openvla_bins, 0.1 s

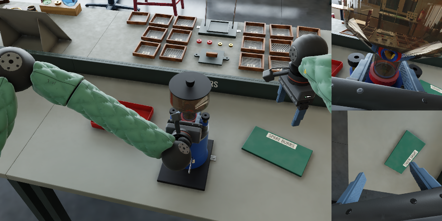R 364 -1 920, 4 70 72, -18 -70 69, 90. L 81 9 1063, 24 -59 77, 97 15 -19, 56. Base. Camera 1016, -4 -69 -72

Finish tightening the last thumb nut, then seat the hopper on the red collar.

128 128 128 128 128 128 209 126 132 122 128 128 128 130 128 128 128
